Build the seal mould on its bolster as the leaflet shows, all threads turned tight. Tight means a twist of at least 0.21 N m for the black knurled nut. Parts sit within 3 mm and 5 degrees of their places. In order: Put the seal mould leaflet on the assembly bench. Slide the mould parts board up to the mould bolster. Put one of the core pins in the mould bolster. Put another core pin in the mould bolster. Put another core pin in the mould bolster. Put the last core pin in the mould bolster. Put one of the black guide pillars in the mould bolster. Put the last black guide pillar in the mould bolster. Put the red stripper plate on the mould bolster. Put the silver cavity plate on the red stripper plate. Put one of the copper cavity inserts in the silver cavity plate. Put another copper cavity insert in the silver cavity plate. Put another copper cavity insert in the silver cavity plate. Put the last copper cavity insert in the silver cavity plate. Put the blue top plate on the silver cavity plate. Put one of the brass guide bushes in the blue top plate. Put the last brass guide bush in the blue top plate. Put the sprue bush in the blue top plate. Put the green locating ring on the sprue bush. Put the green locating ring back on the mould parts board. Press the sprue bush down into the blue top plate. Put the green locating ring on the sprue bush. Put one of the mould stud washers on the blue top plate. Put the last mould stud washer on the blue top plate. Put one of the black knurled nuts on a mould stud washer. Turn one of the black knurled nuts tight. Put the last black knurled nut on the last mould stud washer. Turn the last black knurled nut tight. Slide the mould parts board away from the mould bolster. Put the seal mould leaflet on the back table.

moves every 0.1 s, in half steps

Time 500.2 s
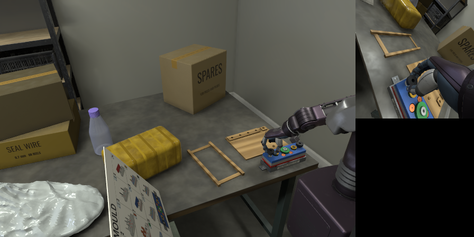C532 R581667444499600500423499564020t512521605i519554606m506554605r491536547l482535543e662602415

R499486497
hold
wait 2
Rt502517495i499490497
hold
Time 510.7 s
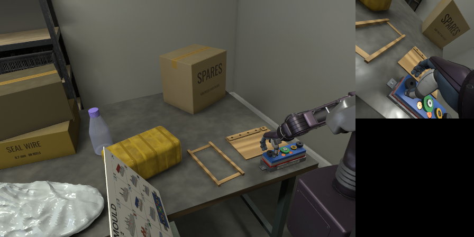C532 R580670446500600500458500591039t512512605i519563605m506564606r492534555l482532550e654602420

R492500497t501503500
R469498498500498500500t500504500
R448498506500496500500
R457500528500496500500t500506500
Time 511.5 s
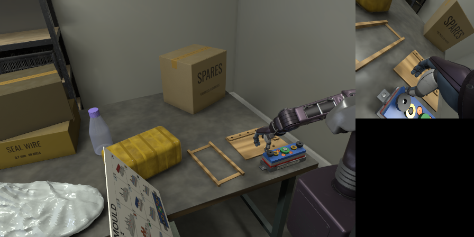C532 R575670454500600500454500589034t513516605i519563605m506564606r492534555l482532550e651603421

R539498473502494501500
R513500454
R484500448500496500500t500496500
R455500464501494498500
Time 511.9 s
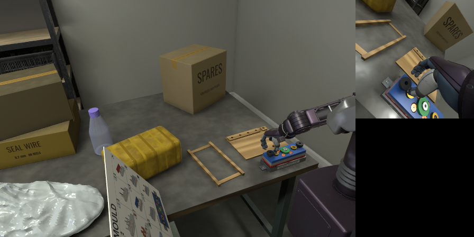C532 R581670448500600501451499587034t507517604i519563605m506564606r492534555l482532550e656603419

R441500489t507497500
R449498519500496500500t509504500e456494517
R475500544500496500500t506508500e476498509
R512500546500494500500t501504500e509502497
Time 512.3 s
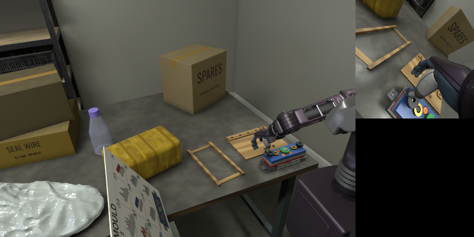C532 R572670451501600500447500585037t514514604i519563605m506564606r492534555l482532550e648602422

R537498534t498502500
R547496505499496502500
R542500476500496500500
R515500454500494500500
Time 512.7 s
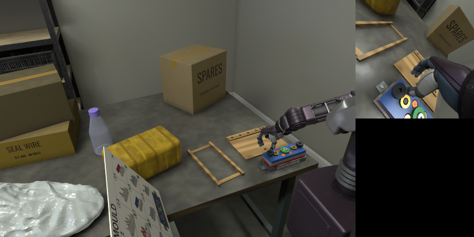C532 R581670453500600500445500583034t513516604i519563605m506564606r492534555l482532550e656604419

R492500447500492500500
R486500460500484500500
R492498478500474500500t505500501
R499500489500466500500t505501501e514494490
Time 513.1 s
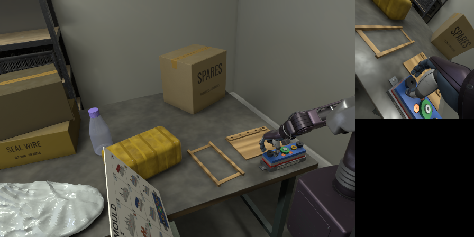C532 R580670445500600500438500578037t511514604i519563605m506564606r492534555l482532550e659604418

R503500492500464500500t502501500e516494489
R502498494500476500500t500501500
hold
hold
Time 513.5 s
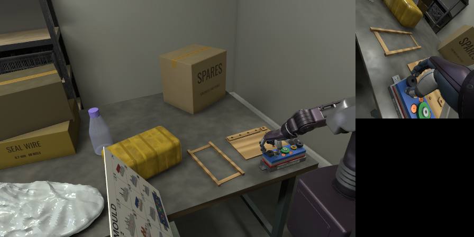C532 R580670444500600500423500564035t513516605i519563605m506564606r492534555l482532550e661603416

R498500499
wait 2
R499500497500504500500
R498500499500508500500t500506500i500495500m500494500
hold
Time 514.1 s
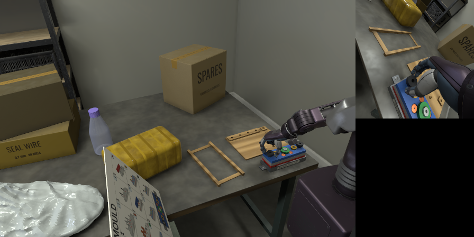C532 R580670444500600500425500566033t513517605i519562605m506562606r492534555l482532550e660603416

Rt500506500i500495500m500494500
Rt500501500i500495500m500494500
Ri500495500m500494500
Ri500494500m500494499
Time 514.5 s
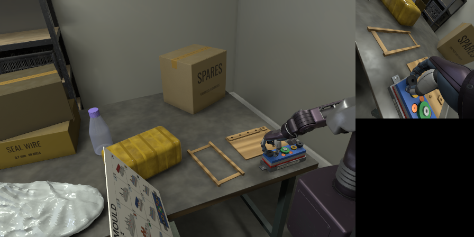C532 R580670444500600500426500567024t513519605i519555606m506555606r492534555l482532550e660603416

Rt500503499i500498500m500498499
Rt500514496i500496498m499495497r500500499l500500499
Rt502524493i499492497m499490496r500500497l501500498
R499500497t503530489i498487495m499487494
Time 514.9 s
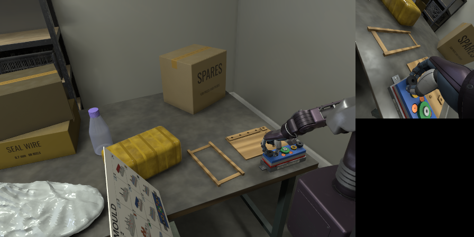C532 R580670444500600500426500567020t513521604i520553605m505553605r492534553l482533549e660604416

R499500497501504498500t502528490l501501498
R498500499501516498500m499486494r500500498l501500498
R498500499500528500500r500500498
R498500499500534500500r500500498l500500498
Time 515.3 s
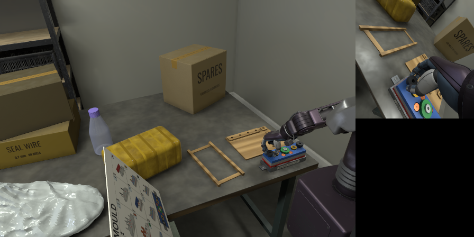C532 R580670444500600500433500574019t513522605i519553605m504553605r492534551l483533547e659604417

R498500499500536500500
R498500499500536500500r500500498l500500498
R498500499500536500500e476492509
R498500499500536500500
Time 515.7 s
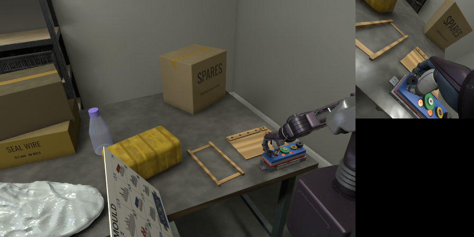C532 R580670444500600500457500590019t513522605i519553605m504553605r492534549l482533544e655603419

R498500499500536500500r500501498l500501499
R496500499500536500500
R496500499501536498500
R496500499501536498500e461478508
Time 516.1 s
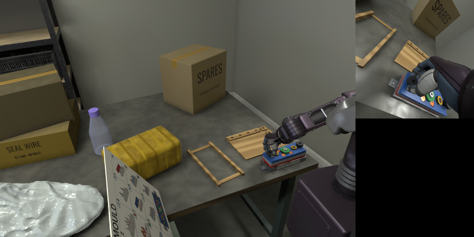C532 R580670444500600500481500598019t511522604i519552605m504553606r492535548l482534544e649602421

R496502499500536500500e454468504
R496502499500536500500e449464500
R496502499500534500500e456466498
R496500499500522500500
